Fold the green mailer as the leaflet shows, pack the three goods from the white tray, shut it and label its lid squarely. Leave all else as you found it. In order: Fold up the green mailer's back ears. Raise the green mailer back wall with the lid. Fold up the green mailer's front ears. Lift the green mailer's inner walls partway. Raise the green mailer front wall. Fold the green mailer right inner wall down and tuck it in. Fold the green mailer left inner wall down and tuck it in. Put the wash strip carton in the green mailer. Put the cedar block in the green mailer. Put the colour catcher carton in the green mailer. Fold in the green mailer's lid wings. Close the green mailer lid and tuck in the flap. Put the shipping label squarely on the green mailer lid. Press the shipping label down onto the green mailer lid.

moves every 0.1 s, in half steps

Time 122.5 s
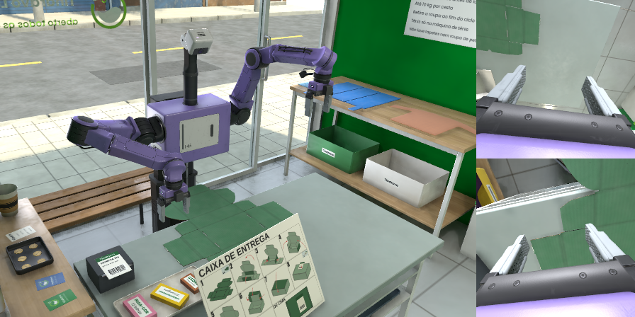C526 R453727591500600500578500562094e374644593 L588639654500600500579500561094e527599710

hold
L500508500502498500500
L502530500506494502500e510502500
L502568500512488504500e522506499
L500612500520482507500e538512499
L492656502528476507500e550518497
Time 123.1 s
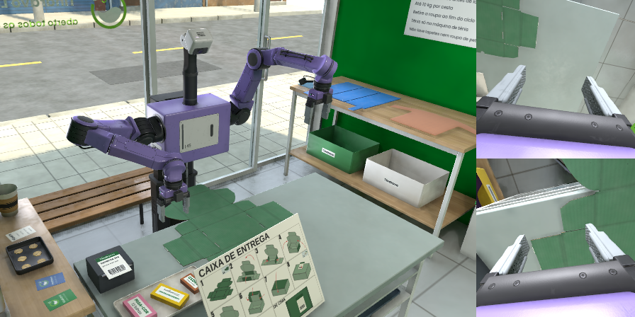C526 R453727591500600500578500562094e374644593 L588649654498600507575497566094e530600710

L480692507534474505500e562524496
L462718511538478499500e572530496
L442730514536484493500e580538498
L419732516528492489500e586546503
L396722513516502484500e588552507
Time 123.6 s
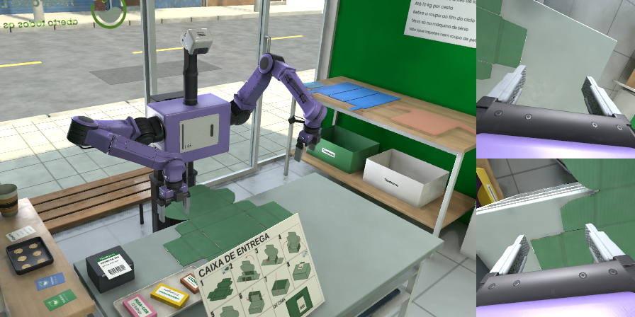C526 R453728591500600500578500562094e374644593 L579690656497596529566480572094e543605709

L376704508502510484500e586556511
L358678500488518488500e582558514
L346646493474522493500e576558516
L342614487464522499500e569556520
L344584485460520507500e559552522
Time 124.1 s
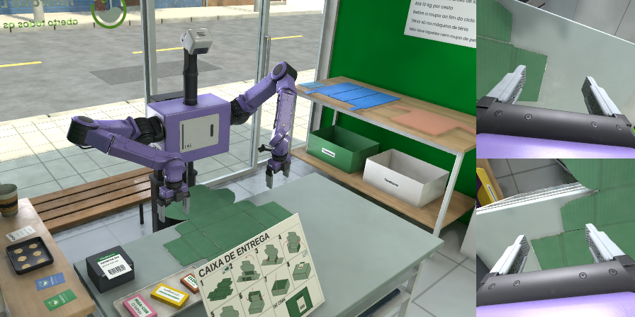C526 R453727591500600500578500562094e374644593 L553721656507598520572481566094e558616711

L356556488460518511500e549548521
L378534490466514513500e539540521
L408518493472510513500e528530517
L442510496e520520513
L470504497490504506500
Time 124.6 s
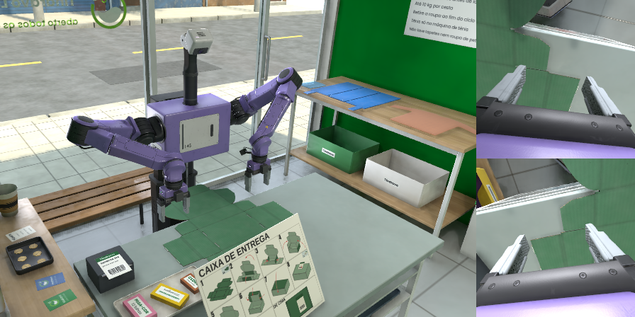C526 R453727591500600500578500562094e374644593 L533727655501600501578499563094e565623714

hold
hold
hold
hold
R500516500500500500460 L502518502500500500460
R498534498500500502460 L502536504500500500460
